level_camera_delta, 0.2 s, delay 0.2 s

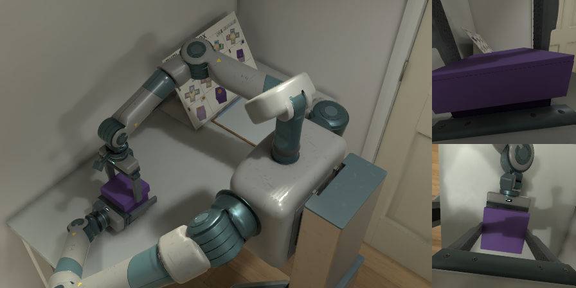R -297 1324 1047, 0 100 0, -77 0 64, 110. L -256 1405 1096, 64 17 75, 76 0 -65, 101. Base. Camera 1431, 0 73 68, 100 0 0

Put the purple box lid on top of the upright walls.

R500507500500500500494 L500500500500500500494 B500500500
